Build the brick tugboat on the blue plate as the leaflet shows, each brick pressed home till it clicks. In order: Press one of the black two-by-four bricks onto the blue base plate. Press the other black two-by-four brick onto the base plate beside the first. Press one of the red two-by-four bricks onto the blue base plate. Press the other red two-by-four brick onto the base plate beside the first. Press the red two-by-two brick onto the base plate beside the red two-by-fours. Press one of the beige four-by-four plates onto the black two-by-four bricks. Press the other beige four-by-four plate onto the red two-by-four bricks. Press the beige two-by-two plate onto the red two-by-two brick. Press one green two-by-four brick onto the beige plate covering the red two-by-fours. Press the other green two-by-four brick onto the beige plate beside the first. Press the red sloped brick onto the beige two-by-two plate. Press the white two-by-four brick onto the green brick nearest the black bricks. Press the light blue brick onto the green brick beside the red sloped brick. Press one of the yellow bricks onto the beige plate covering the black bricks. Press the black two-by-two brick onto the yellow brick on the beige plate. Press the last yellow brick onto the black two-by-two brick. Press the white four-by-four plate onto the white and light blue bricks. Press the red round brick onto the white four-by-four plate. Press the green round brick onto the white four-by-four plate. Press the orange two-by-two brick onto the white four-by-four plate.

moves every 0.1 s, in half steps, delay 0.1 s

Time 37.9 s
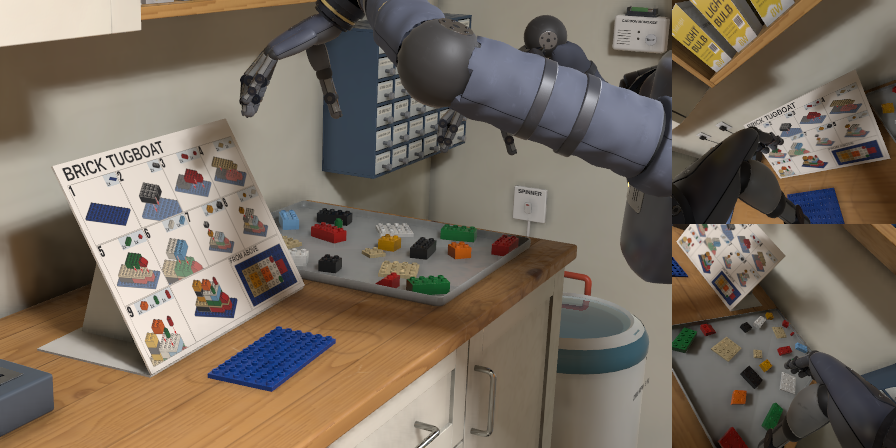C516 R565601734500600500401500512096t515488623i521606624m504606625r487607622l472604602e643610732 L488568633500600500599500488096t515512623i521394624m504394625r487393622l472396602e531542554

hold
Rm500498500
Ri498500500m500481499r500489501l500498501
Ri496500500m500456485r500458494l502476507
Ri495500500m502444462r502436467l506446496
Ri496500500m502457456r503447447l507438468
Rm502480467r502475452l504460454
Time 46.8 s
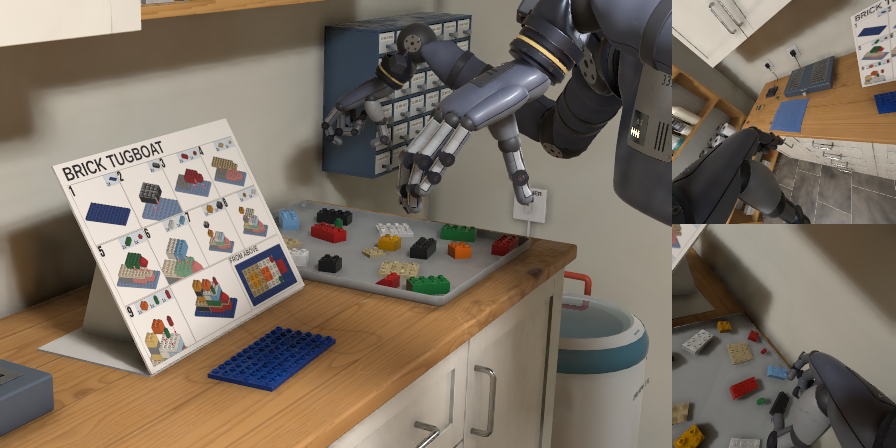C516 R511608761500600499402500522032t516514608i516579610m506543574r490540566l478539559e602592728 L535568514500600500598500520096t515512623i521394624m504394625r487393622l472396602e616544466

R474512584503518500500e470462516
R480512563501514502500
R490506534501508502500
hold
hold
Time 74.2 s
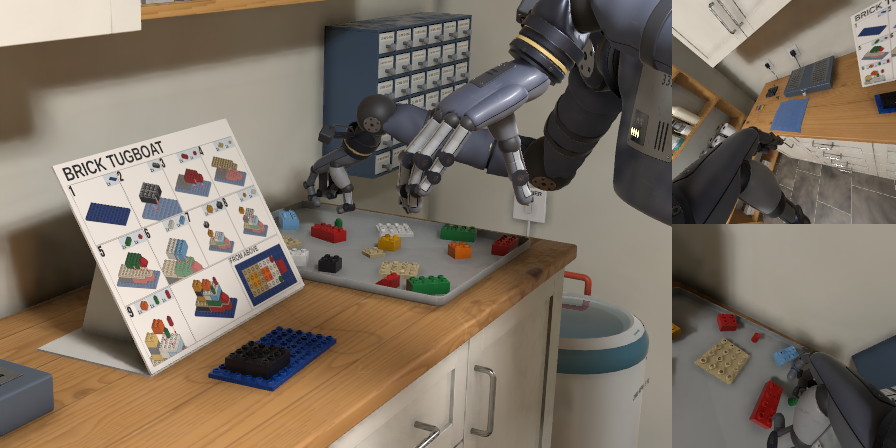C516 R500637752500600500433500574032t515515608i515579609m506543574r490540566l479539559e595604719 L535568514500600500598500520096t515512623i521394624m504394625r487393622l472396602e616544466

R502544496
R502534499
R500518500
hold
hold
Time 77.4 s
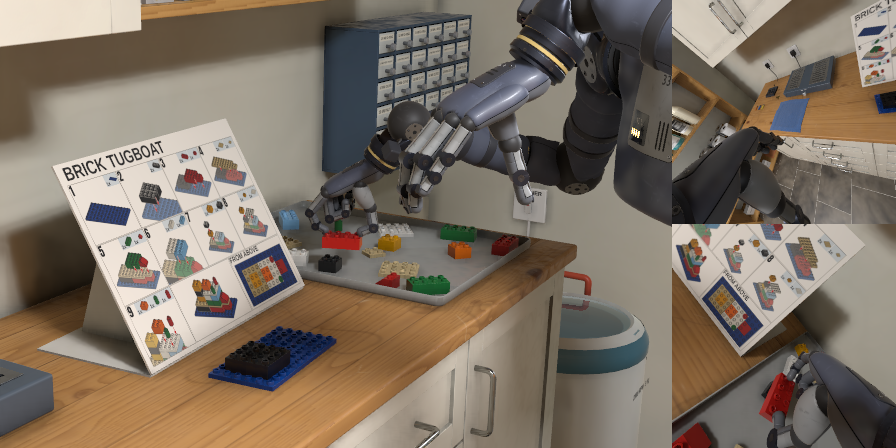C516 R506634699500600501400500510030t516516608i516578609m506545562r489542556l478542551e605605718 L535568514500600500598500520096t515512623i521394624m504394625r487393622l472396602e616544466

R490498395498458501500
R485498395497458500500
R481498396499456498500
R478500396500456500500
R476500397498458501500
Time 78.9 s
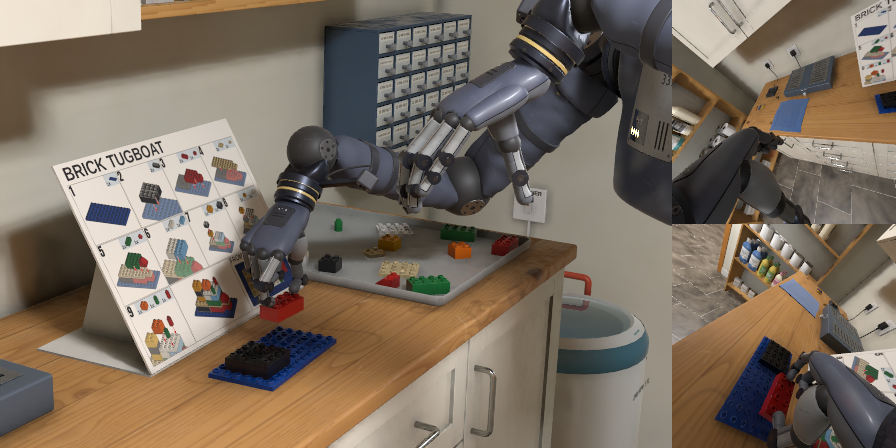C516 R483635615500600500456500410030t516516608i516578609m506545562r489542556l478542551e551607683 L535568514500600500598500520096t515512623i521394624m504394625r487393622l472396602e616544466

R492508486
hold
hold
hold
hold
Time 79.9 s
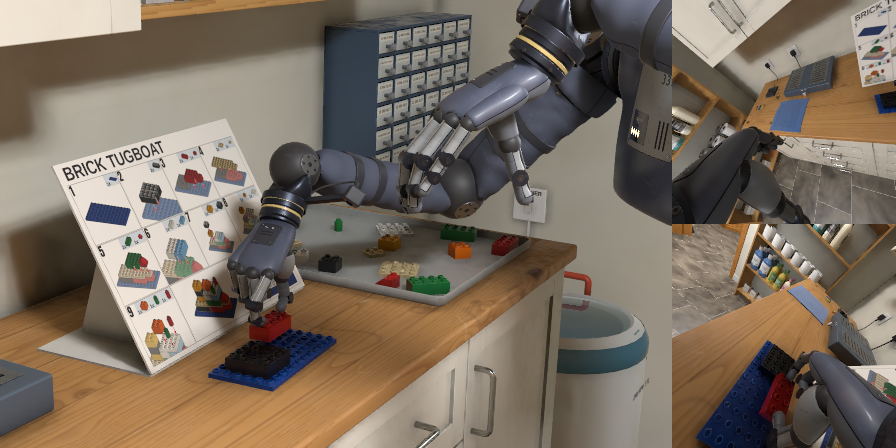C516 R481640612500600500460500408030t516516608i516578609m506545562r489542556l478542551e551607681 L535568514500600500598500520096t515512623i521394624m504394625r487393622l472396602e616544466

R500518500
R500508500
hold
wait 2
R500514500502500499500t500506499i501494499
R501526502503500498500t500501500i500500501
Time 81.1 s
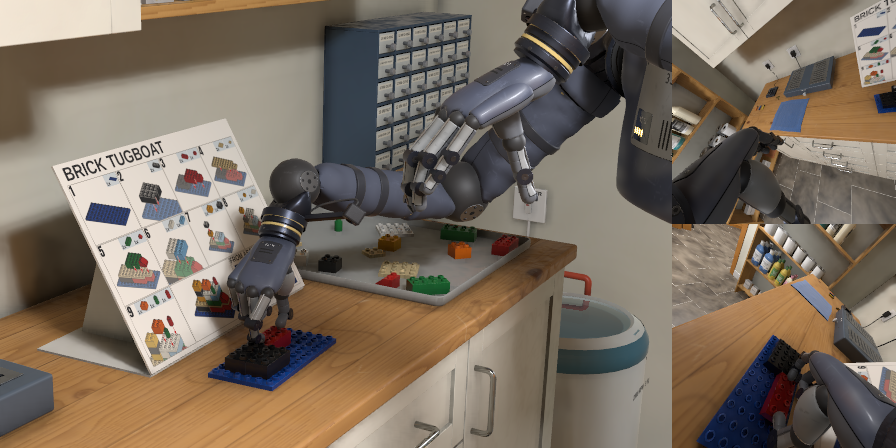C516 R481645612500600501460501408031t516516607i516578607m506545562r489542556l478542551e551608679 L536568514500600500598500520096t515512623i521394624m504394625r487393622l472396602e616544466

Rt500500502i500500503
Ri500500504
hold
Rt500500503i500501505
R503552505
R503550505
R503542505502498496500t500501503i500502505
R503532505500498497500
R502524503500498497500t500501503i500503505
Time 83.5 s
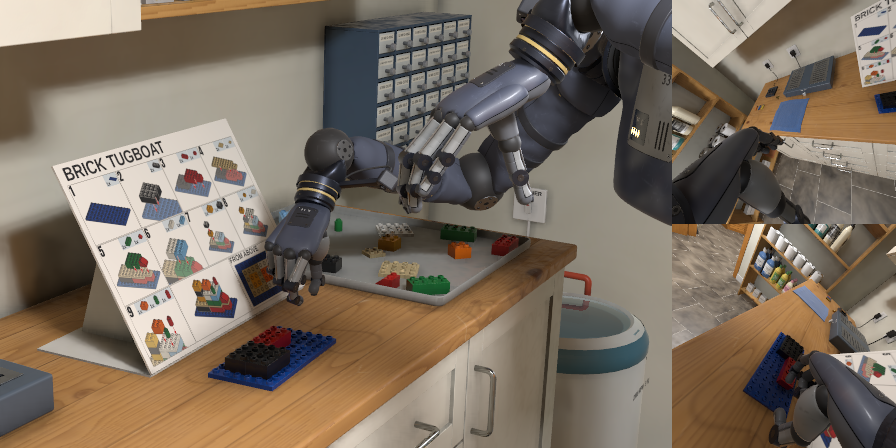C516 R495636629499600500460500408024t515520609i516574609m506543571r490540563l479540557e563607699 L535568514500600500598500520096t515512623i521394624m504394625r487393622l472396602e616544466

R569498588r500500502e582474582
R569498588e584466578
R570500590499502498500e587452576
R569500591e589442572
R569498588502500499500e592442558
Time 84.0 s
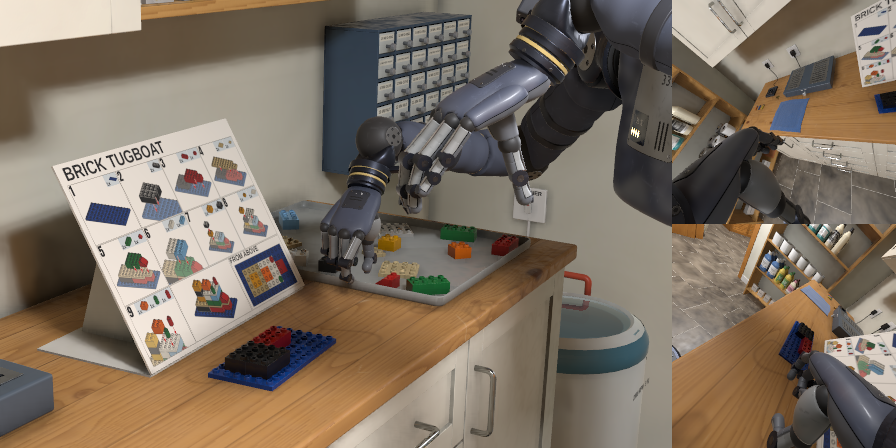C516 R514636653500600499459499409032t515514609i515579609m506543574r490540566l479539559e586599721 L535568514500600500598500520096t515512623i521394624m504394625r487393622l472396602e616544466

R571498587e596454540
R569500588e603472521
R569502588
R570500590
R572500592
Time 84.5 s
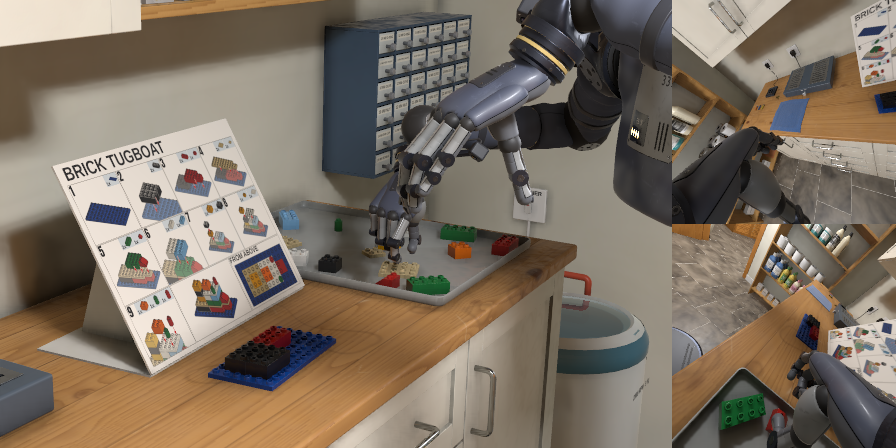C516 R533635677499600499460499409033t515514609i515579609m506543574r490540566l479539559e613589730 L535568514500600500598500520096t515512623i521394624m504394625r487393622l472396602e616544466

R572502592500502497500
R572502592e582512464
R570502590e571524455
R570502590e556532451
R572502589e546520461
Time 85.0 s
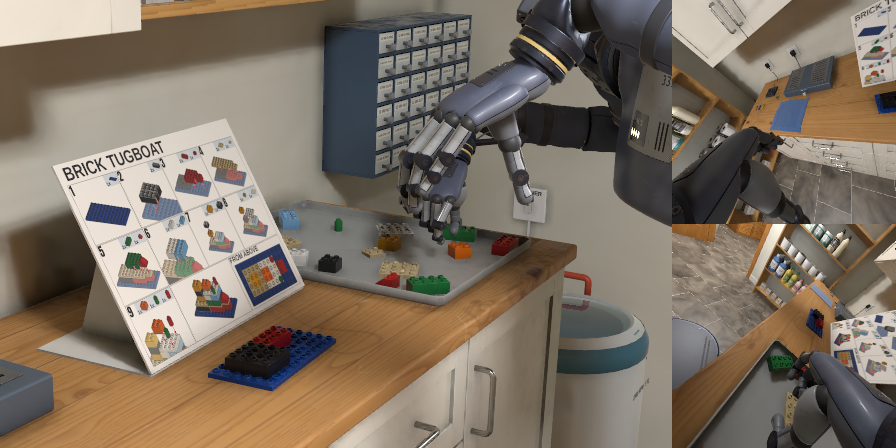C516 R552634702499600499459499409033t515514609i515579609m506543574r490540566l479539559e637591722 L535568514500600500598500520096t515512623i521394624m504394625r487393622l472396602e616544466

R572502589e542498476
R572502589e537486486
R572504589500502497500e531482493
R569506584e525480497
R557512567
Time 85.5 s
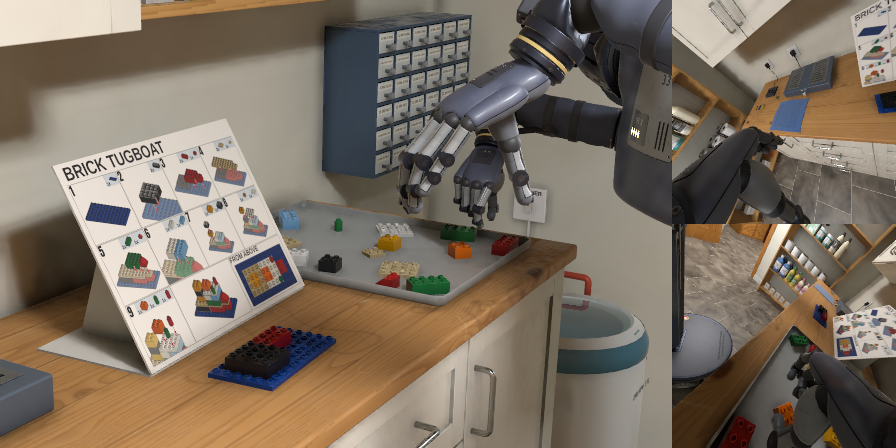C516 R573634728500600500458500409033t515514609i515579609m506543574r490540566l479539559e649589716 L535568514500600500598500520096t515512623i521394624m504394625r487393622l472396602e616544466

R541518547
R520514525
R506506508
hold
hold
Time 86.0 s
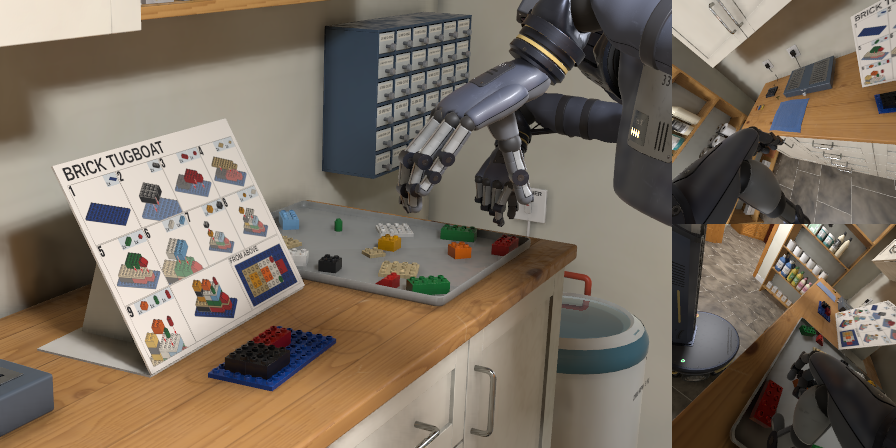C516 R580636737500600500458500409033t515514609i515579609m506543574r490540566l479539559e650588715 L535568514500600500598500520096t515512623i521394624m504394625r487393622l472396602e616544466

R500520500
R501540502501500502500
R503544500
R503534500
R500518500
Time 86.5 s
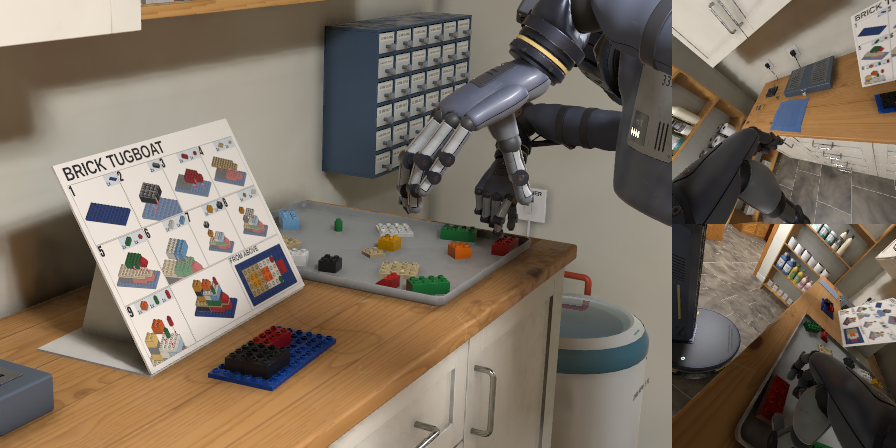C516 R580643737500600500458500409033t515514609i515579609m506543574r490540566l479539559e649590714 L535568514500600500598500520096t515512623i521394624m504394625r487393622l472396602e616544466

R500506500
hold
hold
Rt501504498i501496499
Rt501505498i501495499
Ri500500499
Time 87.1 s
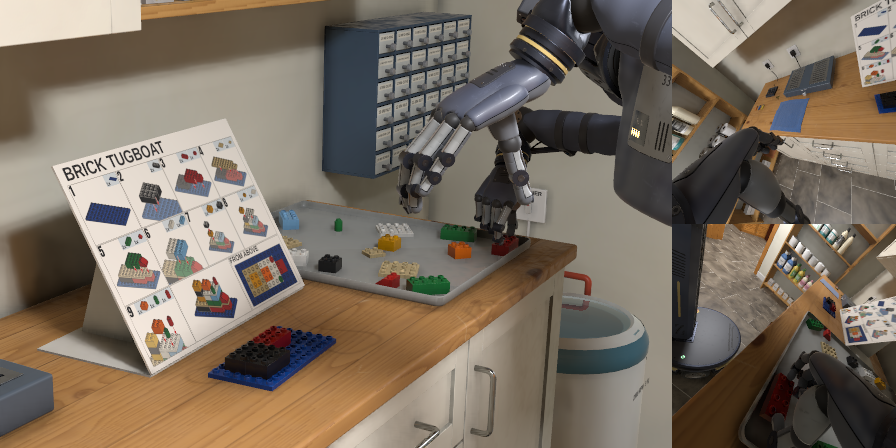C516 R580645737500600500458500409031t516515608i516578609m506543574r490540566l479539559e649591714 L535568514500600500598500520096t515512623i521394624m504394625r487393622l472396602e616544466

Rt500502500i500498500r500500499
Rt500506500i501493499m500500497r500500497l500501498
Rt500510499i502488497l501500497
Rt500511498m500500497r500500497
Rm500500497r500500497l501501497
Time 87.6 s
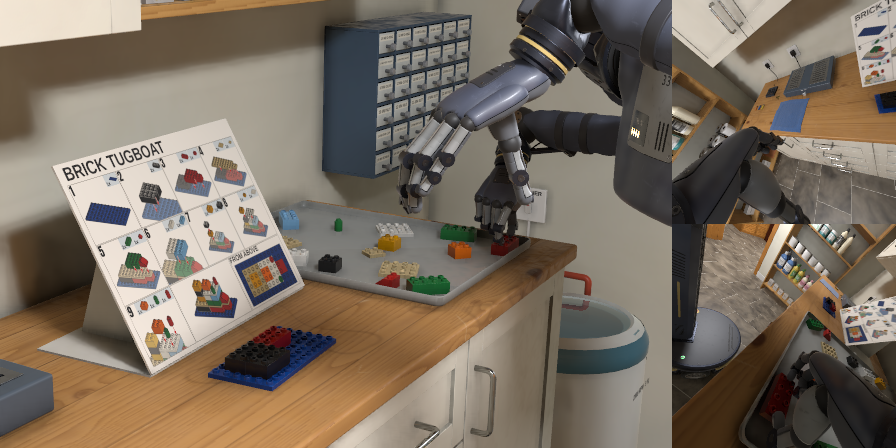C516 R580645737500600500458500409030t516516608i516578609m506543572r490541564l479539558e649591714 L535568514500600500598500520096t515512623i521394624m504394625r487393622l472396602e616544466

Rm500500497l501500498
Rm500500497r500500497l500500498
Rm500500497r500500497l500500498
hold
Rm500500497r499501497l500501498
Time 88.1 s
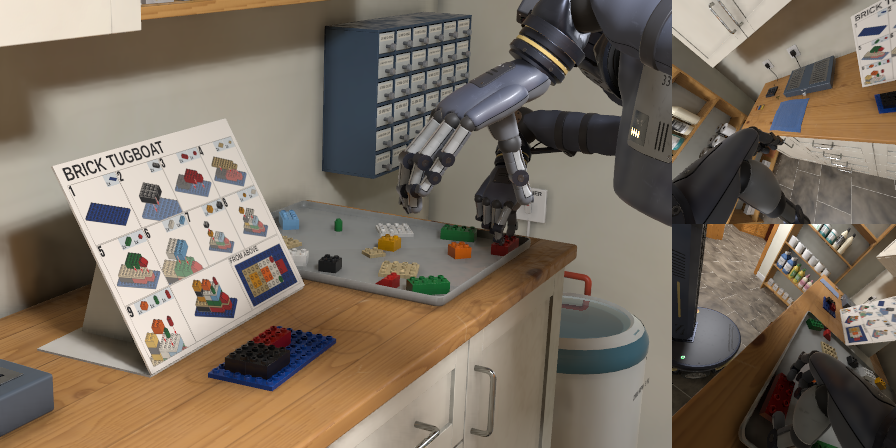C516 R580645737500600500458500409030t516516608i516578609m506543567r491540560l479540554e649591714 L535568514500600500598500520096t515512623i521394624m504394625r487393622l472396602e616544466

R500496500
R498470497m500500497l500501498
R491442487
R472444461m500501498r500501499l500501499
R453464433
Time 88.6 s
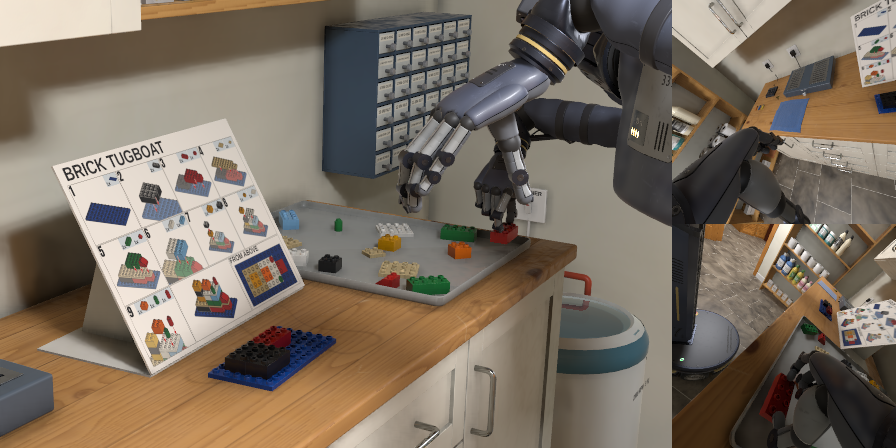C516 R578636733500600500458500409030t516516608i516578609m506544563r490541557l478541551e650590715 L535568514500600500598500520096t515512623i521394624m504394625r487393622l472396602e616544466

R441484417e481528494
R436494413m500501500r500501499e469544487
R436500413e465540493
R439500413
R439500413
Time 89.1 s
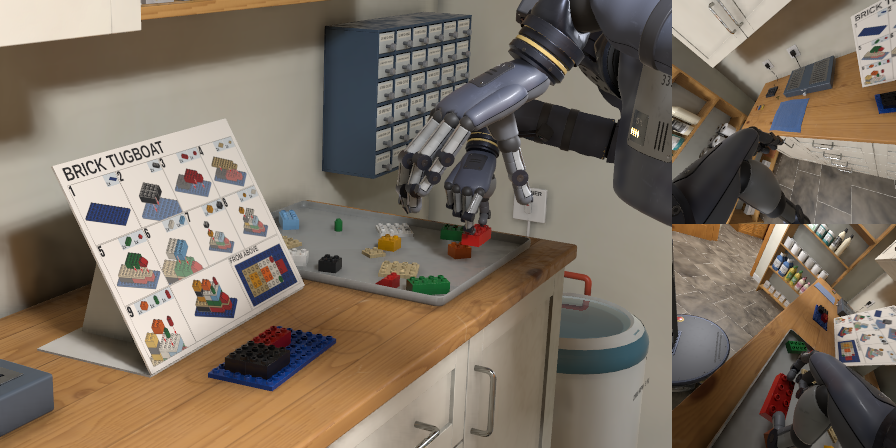C516 R563634712500600501458501409030t516516608i516578609m506545563r490542556l478542551e644597713 L535568514500600500598500520096t515512623i521394624m504394625r487393622l472396602e616544466

R438498412
R438500412
R437500414e443508520
R437500414e437502525
R439500413e428508519
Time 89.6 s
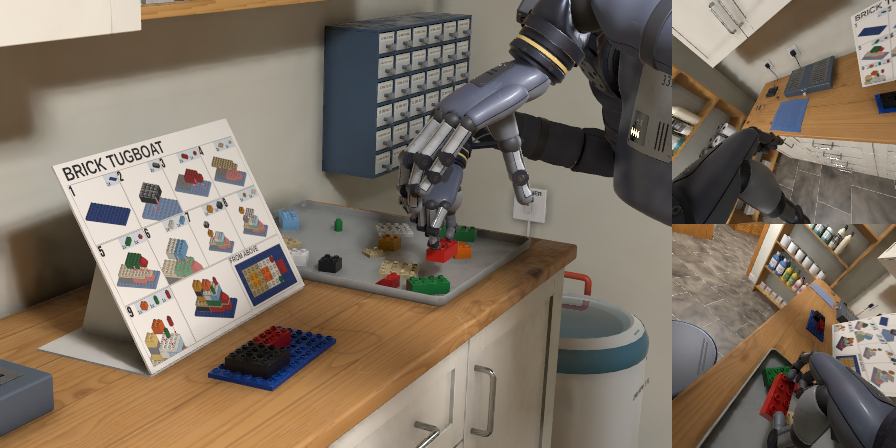C516 R544634686500600501458501409030t516516608i516578609m506545563r490542556l478542551e627601718 L535568514500600500598500520096t515512623i521394624m504394625r487393622l472396602e616544466

R439500413498500501500e419514510
R438498412e412516503
R438498412e408518494
R436500413e405522483
R437500414e404526472
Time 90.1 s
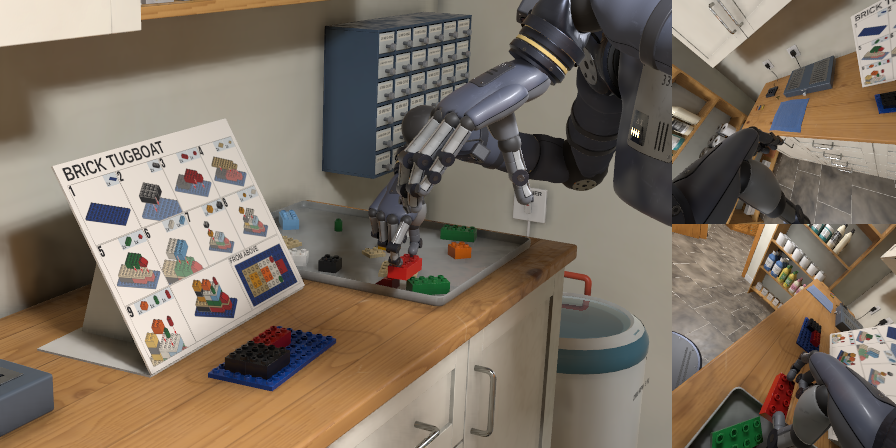C516 R527634662500600501458501409030t516516608i516578609m506545563r490542556l478542551e603605719 L535568514500600500598500520096t515512623i521394624m504394625r487393622l472396602e616544466

R437500414498498501500e407528458
R438500412e410530446
R438500412e414528436
R438500412e417526431
R438500412e421520426
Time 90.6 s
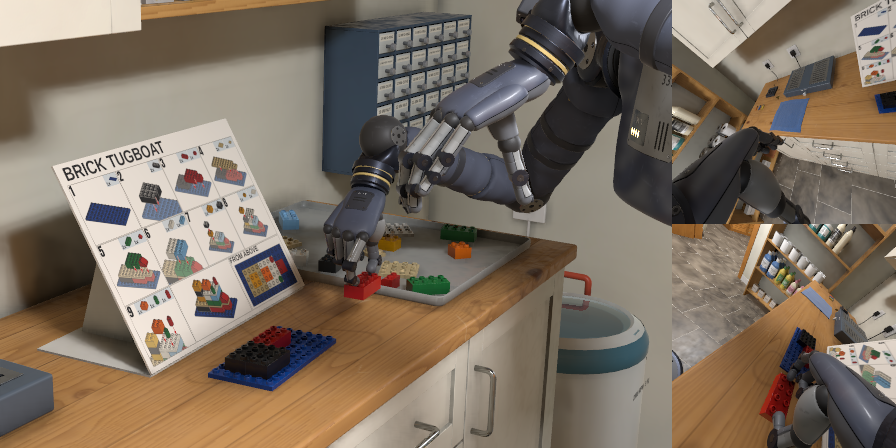C516 R512634641500600500459500409030t516516608i516578609m506545563r490542556l478542551e583611708 L535568514500600500598500520096t515512623i521394624m504394625r487393622l472396602e616544466

R438500412e426514422
R439498413e432506421
R442500414
R443502418
R454510435
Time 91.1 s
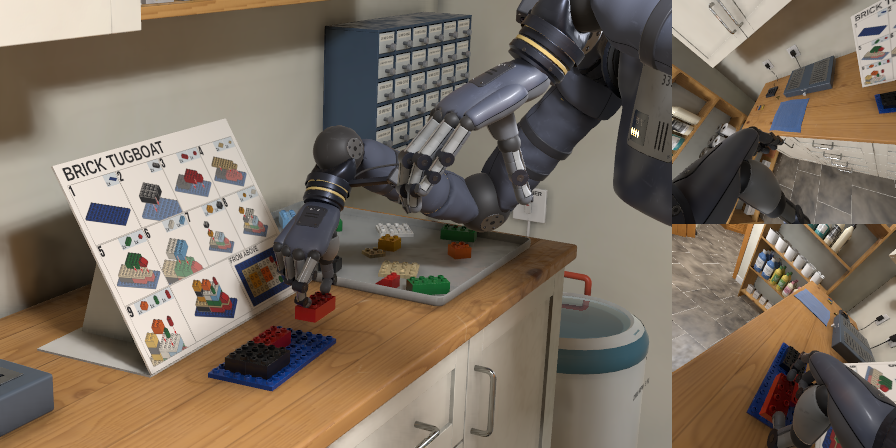C516 R494634615500600500459501409030t516516608i516578609m506545563r490542556l478542551e559614683 L535568514500600500598500520096t515512623i521394624m504394625r487393622l472396602e616544466

R468516454
R484514477
hold
hold
hold
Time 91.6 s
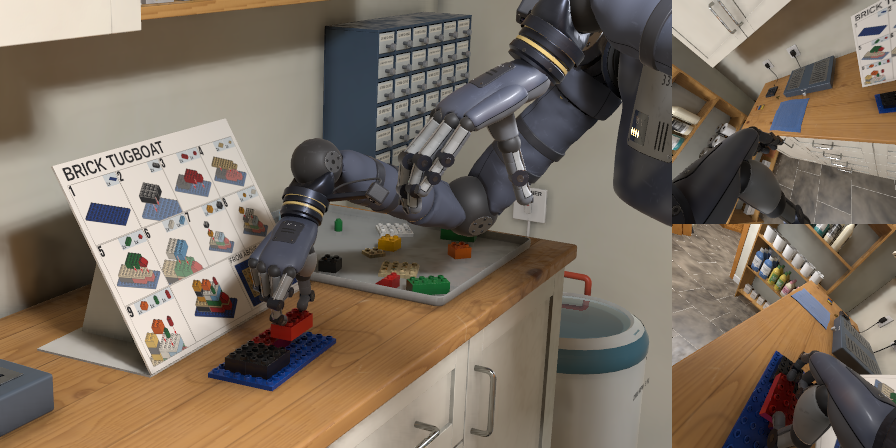C516 R489637608500600500459500409030t516516608i516578609m506545563r490542556l478542551e556613677 L535568514500600500598500520096t515512623i521394624m504394625r487393622l472396602e616544466

R501508502
R501518502
R498528501
R496532501t502511498i501489497
R497526500
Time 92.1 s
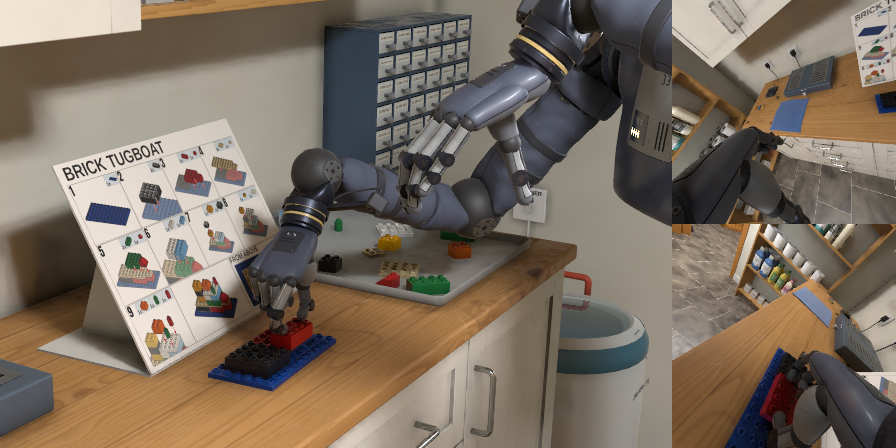C516 R489642609500600500459500409030t516516608i516578609m506545563r490542556l478542551e557614677 L535568514500600500598500520096t515512623i521394624m504394625r487393622l472396602e616544466

R499518498
hold
hold
hold
R501518502503498498500t500509499i501492498
R501530502t500503500i500497500
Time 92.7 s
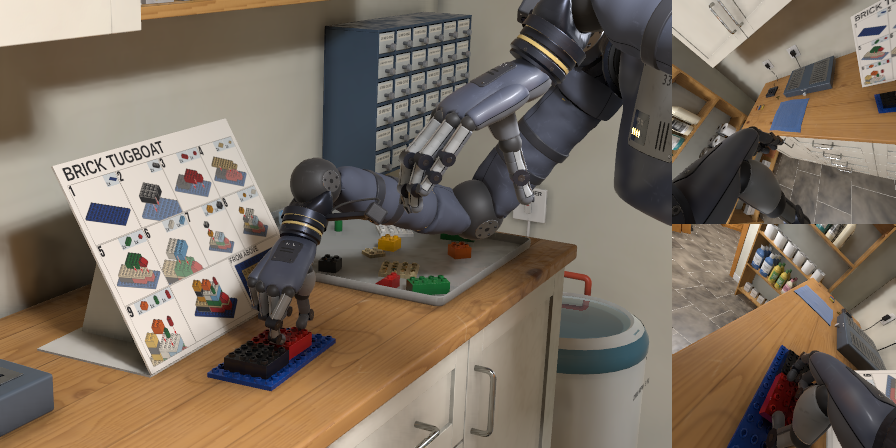C516 R489644608500600500459500409030t517516608i516578609m506545563r490542556l478542551e558614676 L535568514500600500598500520096t515512623i521394624m504394625r487393622l472396602e616544466

R502540503505500497500t500500501i500500501
R503544505t500500501
R503548505505500497500
R503552505
R503554505
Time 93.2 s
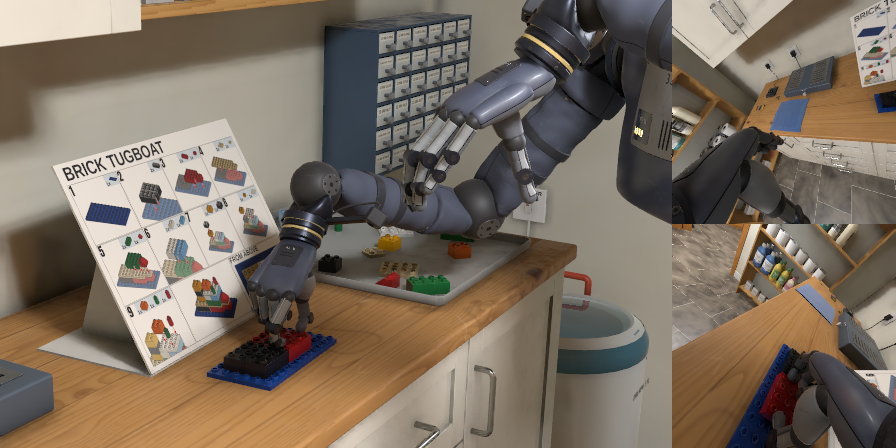C516 R489645608499600502459501409031t516516607i516578607m506545563r490542556l478542551e557614676 L536568514499600500598501520096t515512623i521394624m504394625r487393622l472396602e616544466

Rt500499502i499499503
Ri499499504
hold
Rt500499503i499499505
R503556505
R503554505i499500505
R503546505503500493500t500500503i499501505
R503534505501500494500
R503526505499498496500t501500503i499502505
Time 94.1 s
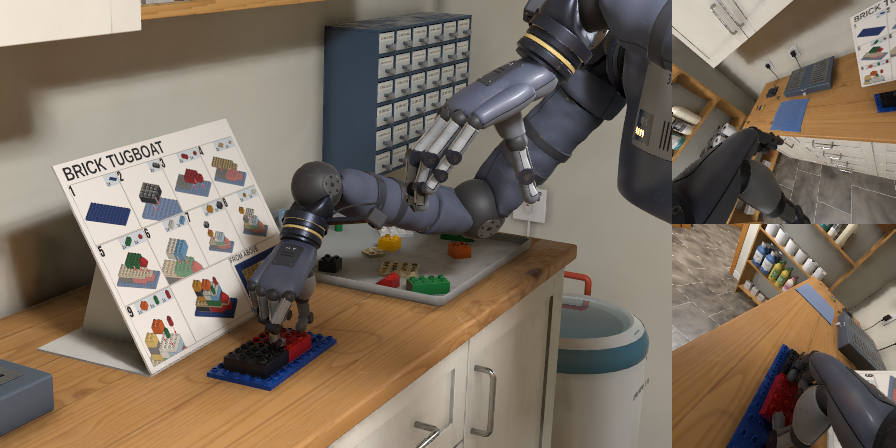C516 R488645608499600501459500409031t516515607i516577608m506545563r490542556l478542551e557615676 L536568514499600500598501520096t515512623i521394624m504394625r487393622l472396602e616544466

R503516505500498497500t501501503i499502505
R502500503500500497500i499503504
R501486502
R500486500t499498501i500504502m500498511r500498510l501497508
Rt498501499i500499498m500498510r500498509l501498508
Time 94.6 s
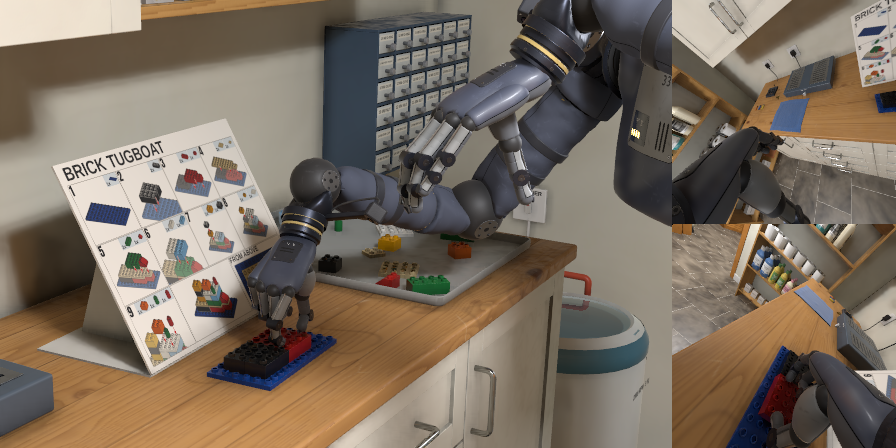C516 R489643608500600500459500409031t517516611i515579613m506545563r490542556l478542551e557615677 L535568514500600500598500520096t515512623i521394624m504394625r487393622l472396602e616544466

Rt499505498i501494497m500499506r500499505l501499504
Rt499500499i500501500m500501503r500500503l500500503
R501496504t501500497i501500496
R511482519t501500497i501500496
R526468540500502500500m500500501
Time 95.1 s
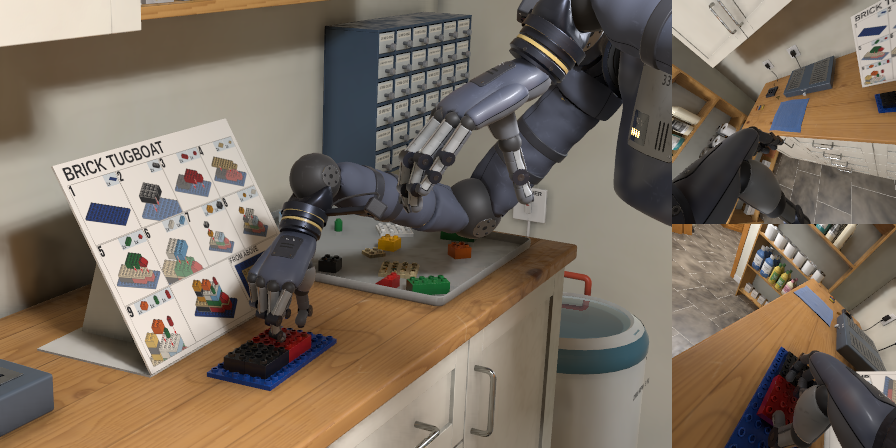C516 R489641609500600500459500409029t516517608i516578610m506544573r490540566l479539559e558614678 L535568514500600500598500520096t515512623i521394624m504394625r487393622l472396602e616544466

R543474568500506500500t500503499i500497499
R552488588500508500500t500502499e559508573
R553496600500512500500t500506499i500494499m500500498r500500498l500500498e570504578
R550498602500516500500t500501500i500498500m500500501r500499500l500500499e575496579
R545500603500520497500t501504499i501495498m500500498r500500498l500500498e576490576
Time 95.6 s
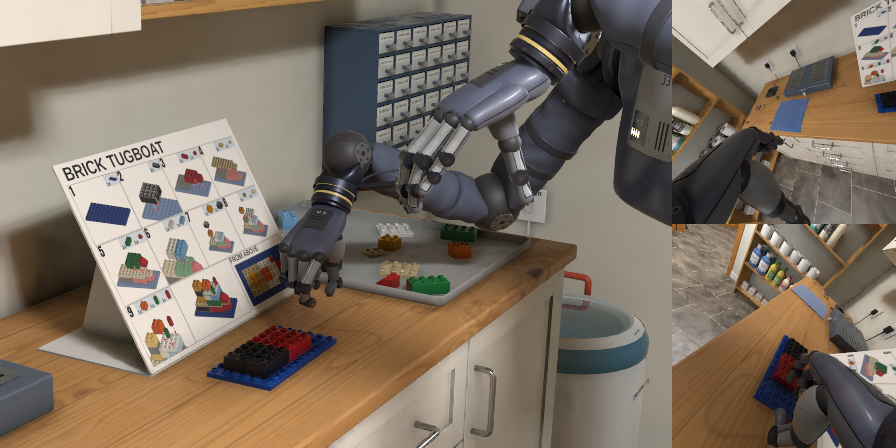C516 R500636627499600500454500411024t516520606i516574607m506544574r490540566l479539560e569615693 L535568514500600500598500520096t515512623i521394624m504394625r487393622l472396602e616544466

R541500603500522497500t500498501i500502501m500500501r500500501l500500501e577484571
R533500606500526500500e579480564
R525498609500532500500e580478554
R517498611502538499500t500499500e573480542
R509498611502542499500e567484529
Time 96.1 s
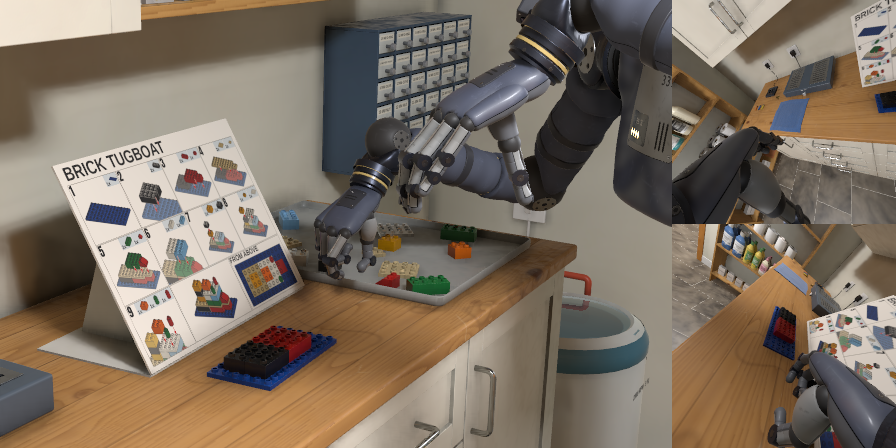C516 R510636656500600499434499425023t516521607i517573608m506544574r490540566l478539559e591610712 L535568514500600500598500520096t515512623i521394624m504394625r487393622l472396602e616544466

R499500610502548499500e556492514
R489500610502552499500e544500503
R480500607502556499500
R471500601500560500500
R464498591500562500500
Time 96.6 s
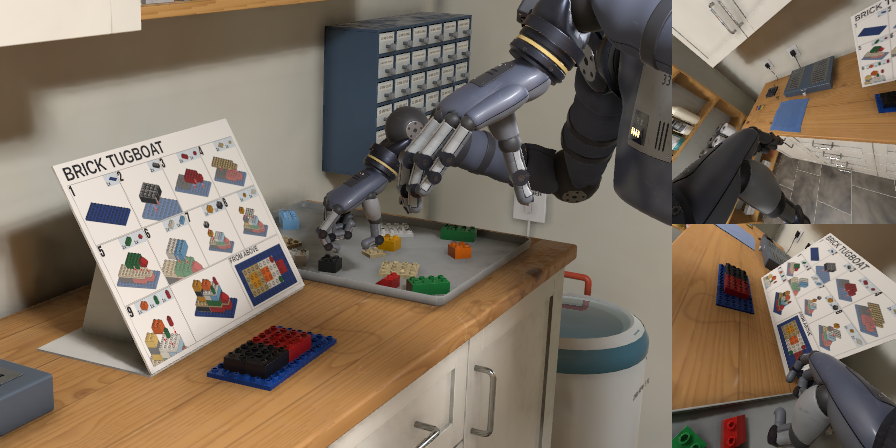C516 R509635686500600500407500462024t516520607i517574608m506544574r490540566l478539560e605609715 L535568514500600500598500520096t515512623i521394624m504394625r487393622l472396602e616544466

R459500585502562499500
R453500579502560499500
R448498573503560500500
R445500568503560500500
R443500565500560500500
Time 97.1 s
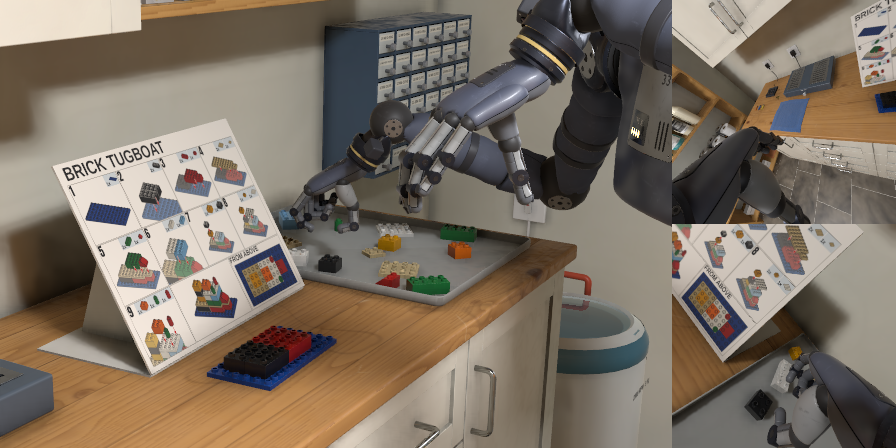C516 R497635711500600500403500524024t516520607i517574608m506544574r490540566l478539560e594612711 L535568514500600500598500520096t515512623i521394624m504394625r487393622l472396602e616544466

R439500560500562500500
R437500556502562499500
R433498554502560499500
R431498551503560500500
R430498547503560500500
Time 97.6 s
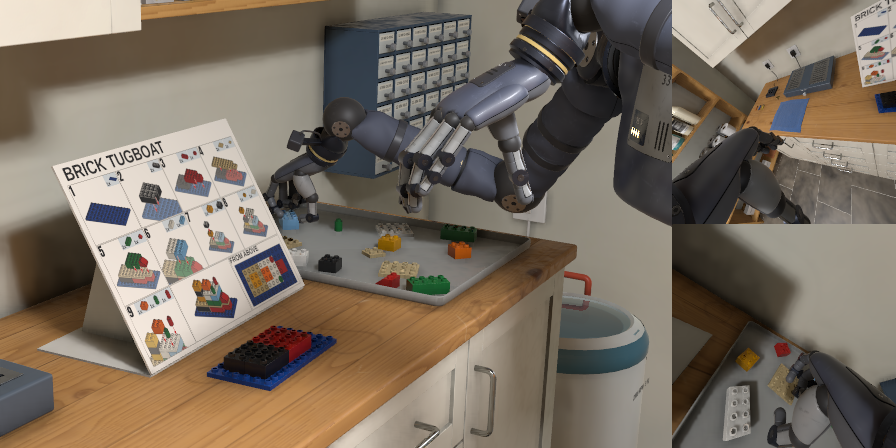C516 R480634728500600499431501572024t516520607i517574608m506544574r490540566l478539560e572609704 L535568514500600500598500520096t515512623i521394624m504394625r487393622l472396602e616544466

R429498545503560500500
R430498539500556500500
R434498534500552500500
R444504527503544500500
R456510521503534500500
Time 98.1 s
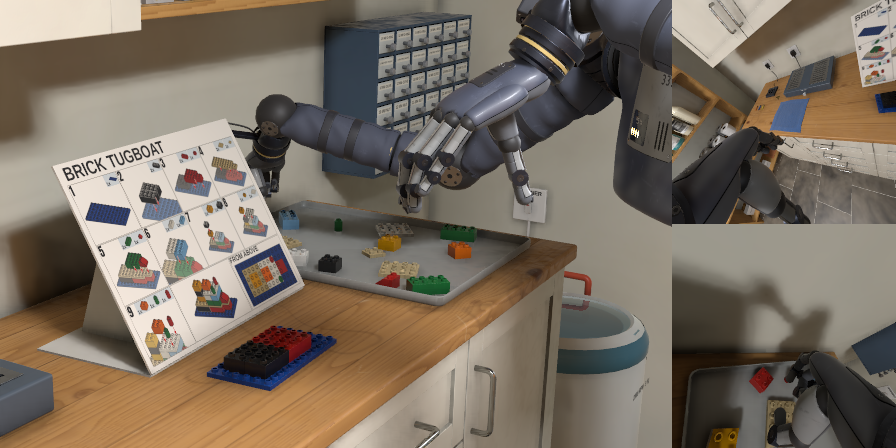C516 R464635739500600498473502596024t516520607i517574608m506544574r490540566l478539560e549597696 L535568514500600500598500520096t515512623i521394624m504394625r487393622l472396602e616544466

R469510515503524500500
R483502504503512500500
R494498499
hold
hold
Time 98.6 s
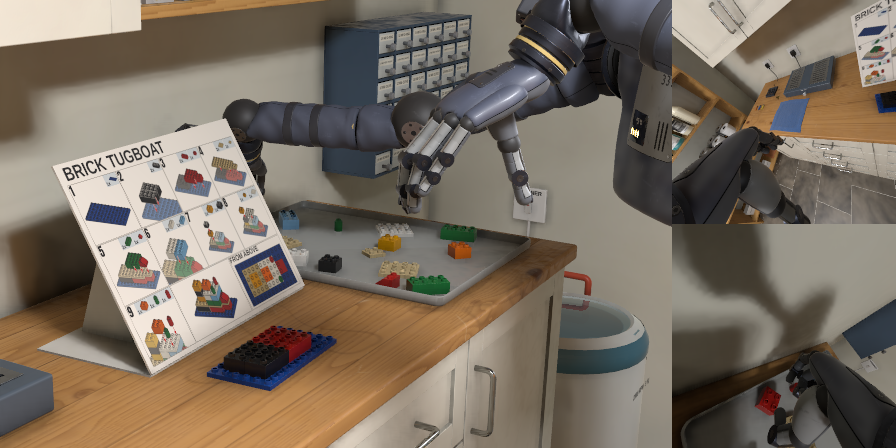C516 R458637743500600500491500600024t516520607i517574608m506544574r490540566l478539560e537582691 L535568514500600500598500520096t515512623i521394624m504394625r487393622l472396602e616544466

hold
R502524499t500502500i500498500
R502548499500498500500t501505500i501495500
R500546500
R501528502i500495500
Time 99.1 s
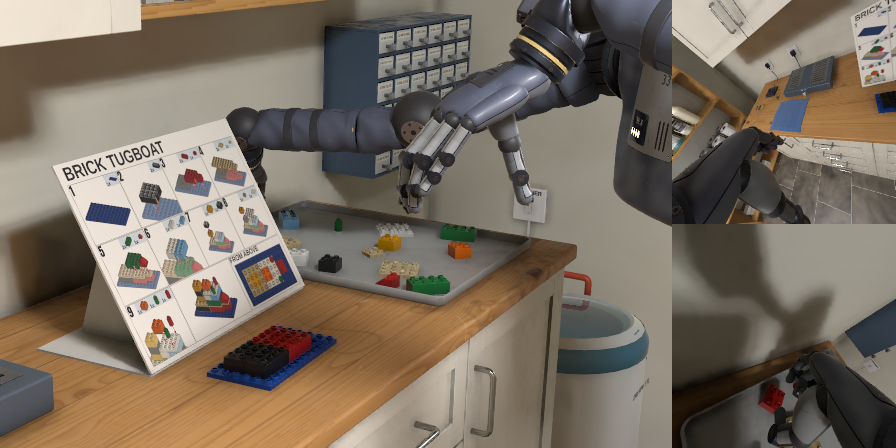C516 R458643743500600500490500600019t517523607i517571608m506544574r490540566l478539560e535580690 L535568514500600500598500520096t515512623i521394624m504394625r487393622l472396602e616544466

R500512500t500502500i500495500
Ri500495500
Rt500502500i500499500
Rt500503500i500501500
Rt501504500
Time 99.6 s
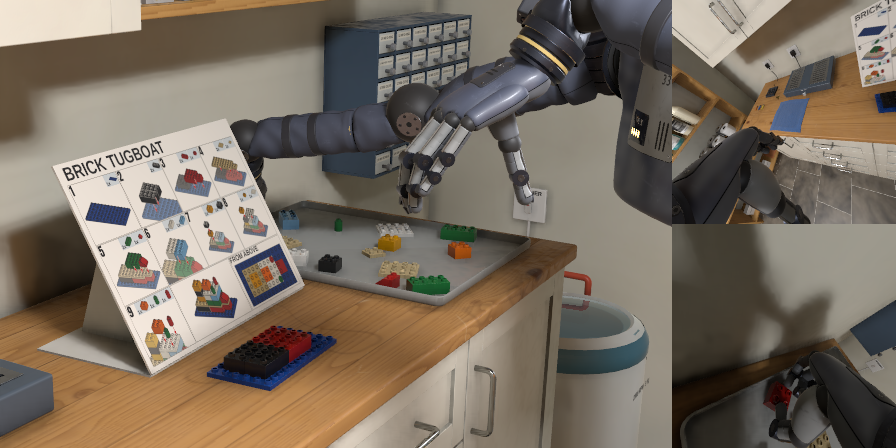C516 R458646743500600500490500600013t517527606i517565608m506544574r490540566l478539560e534579689 L535568514500600500598500520096t515512623i521394624m504394625r487393622l472396602e616544466

hold
Rt501504500
Rt500503500
Rt499500499i500498499
Rt500502498i501494498m500500498r500500498l501500498
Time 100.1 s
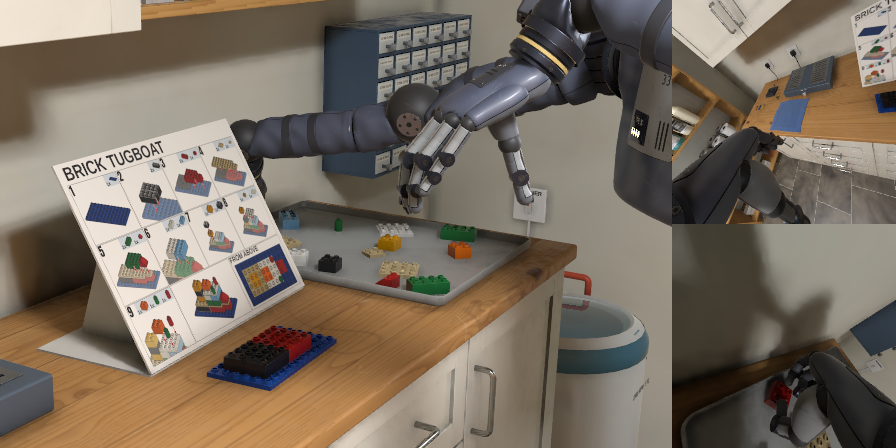C516 R458646743500600500490500600010t518530607i517567608m506544574r490540566l478539560e534579689 L535568514500600500598500520096t515512623i521394624m504394625r487393622l472396602e616544466

Rt500505497i501491497m500500497r500500497
Rt501507497m500500497l501501497
Rt501505498i501495498m500500497r500500497
Rt500503499i500497499m500500497r500500497l501500497
Rt500502499i500498499m500500497l500500498
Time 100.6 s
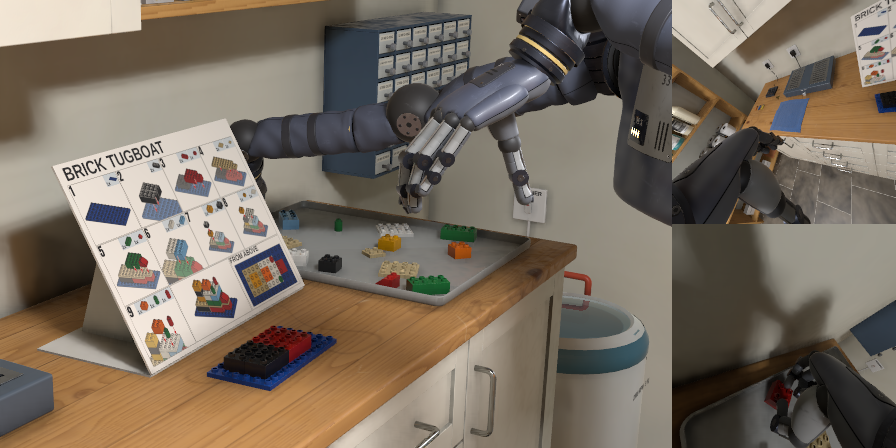C516 R458646743500600500490500600008t518531606i518563607m506544570r490540562l479540556e534579689 L535568514500600500598500520096t515512623i521394624m504394625r487393622l472396602e616544466

Rm500500497r500500497l500500498
Rm500500497l500501498
Rr500501498
hold
R500496500
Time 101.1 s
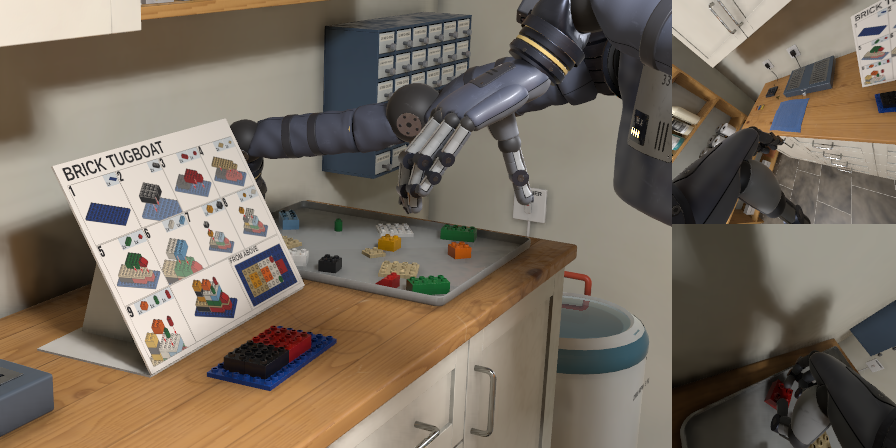C516 R458646743500600500490500600008t518531606i518563607m506544566r490541559l479540553e534579689 L535568514500600500598500520096t515512623i521394624m504394625r487393622l472396602e616544466

R504476499500498500500r499501499
R508452497
R517450493500494500500t500503499i500496499
R533466484500488500500t500504499m500501499r500501499l500501499
R547482477500484500500t500505498i501495498m500501498
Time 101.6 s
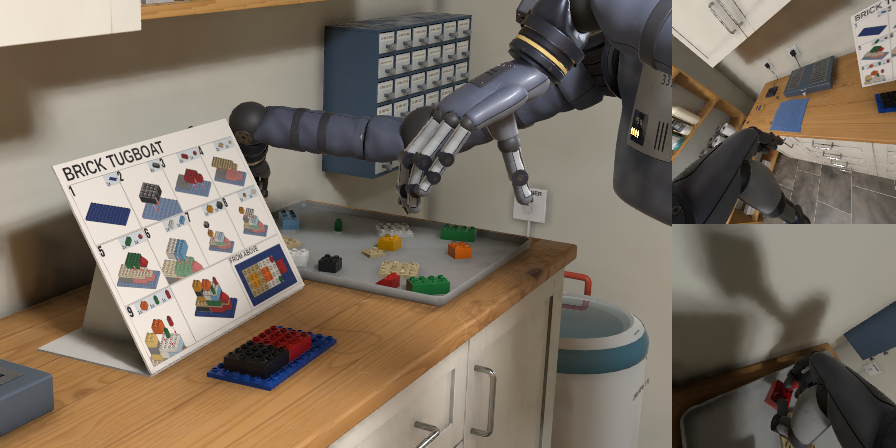C516 R460637741500600500487500599008t518531606i518563607m506544566r490541558l479541553e540588692 L535568514500600500598500520096t515512623i521394624m504394625r487393622l472396602e616544466

R553488475500484500500t500506498i501494498r500501498l500501498
R566492466499478498500i501493497
R583496451499472498500t501507497m500500499r500501499
R591498441500468500500
R591500434500466500500t501508497i502492497
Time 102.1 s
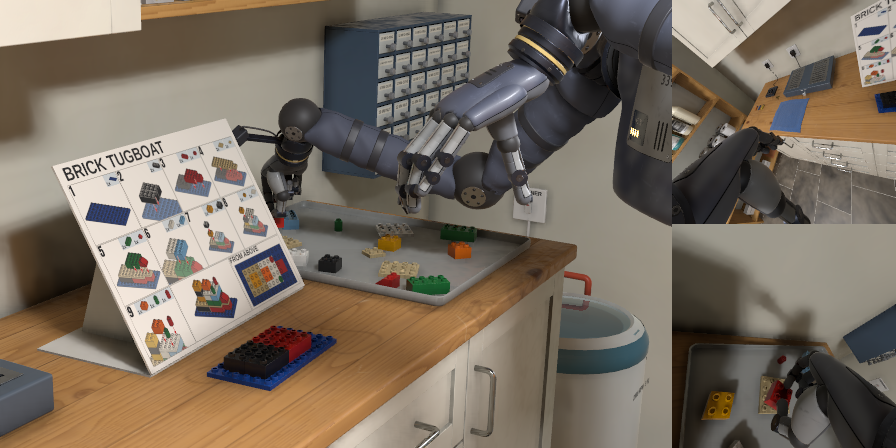C516 R481634730500600501463499593008t517531606i518563608m506545563r490543556l478542551e568611698 L535568514500600500598500520096t515512623i521394624m504394625r487393622l472396602e616544466

R587500429497466500500e598538514
R582500425497466500500e591530512
R573502419499468498500e580524503
R566502412499468498500
R558500405499468498500
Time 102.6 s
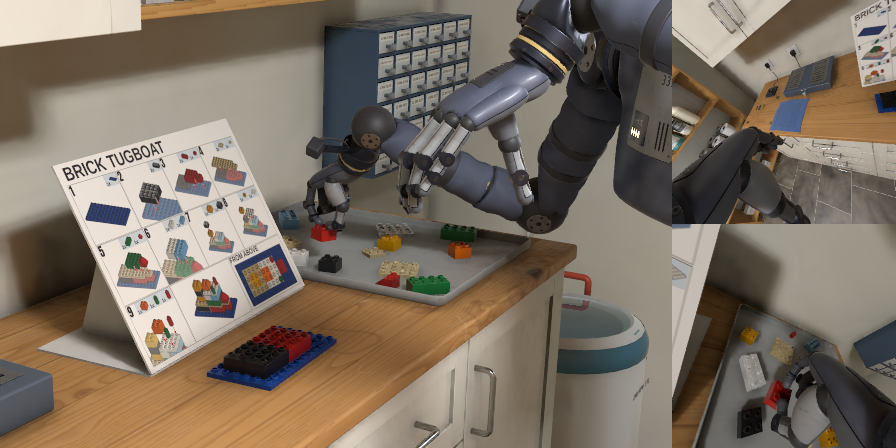C516 R501634711499600501439499579008t518531607i519563608m506545563r490543556l478542551e588618700 L535568514500600500598500520096t515512623i521394624m504394625r487393622l472396602e616544466

R550500401499470498500
R537502396497472500500
R525502392497472500500e512512482
R513502390499476498500e492510479
R503500390500480500500
